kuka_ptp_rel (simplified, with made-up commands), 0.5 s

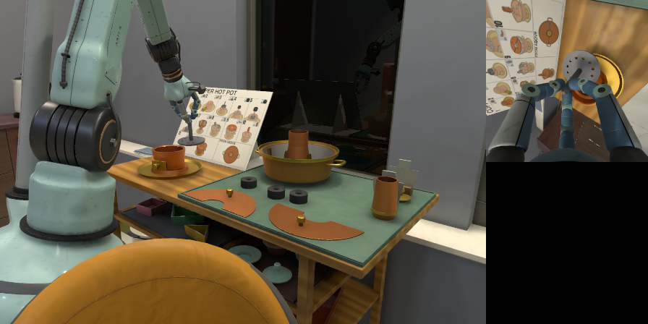R joints -50 8 112 -37 29 -100, 371 376 197, 42 24 -88, -91 11 -40, 9, tips 0 -12 147, 10 6 146, -11 7 147. Torso joints 145. Base. Camera -163 -704 389, 55 79 -28, 82 -57 -1

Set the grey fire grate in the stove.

PTP_REL {A1 -8.20, A2 7.44, A3 -5.72, A4 -5.08, A5 1.05, A6 6.94}
GRIP(0.0)
